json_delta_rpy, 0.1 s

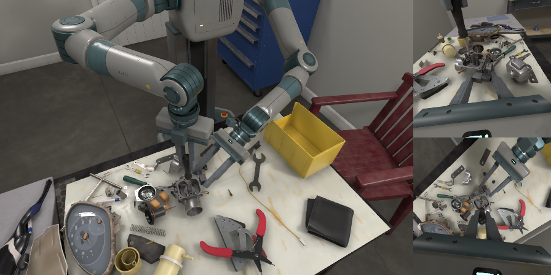R 684 -375 210, 0 0 -100, 73 69 0, 19. L 644 -317 50, 16 -84 -52, -98 -19 1, 54. Camera 1120 -538 815, -60 30 -74, 44 90 1

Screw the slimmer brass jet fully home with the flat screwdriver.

{"right": {"position": {"x": 0.2, "y": 0.6, "z": -0.1}, "grip": 0.00}, "left": {"grip": 0.38}}
